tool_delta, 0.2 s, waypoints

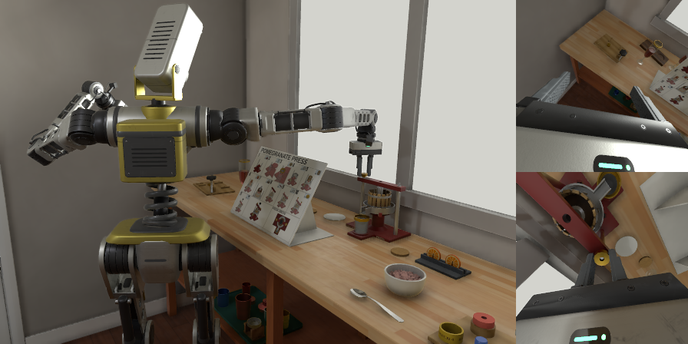R 400 344 1512, 0 100 0, -99 0 -11, 25. L -535 172 1706, 41 64 65, 85 0 -53, 110. Base. Camera 551, 0 22 98, 100 0 0

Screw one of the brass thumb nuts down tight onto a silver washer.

R500500500500500547490 L500500500499501499500 B500500501
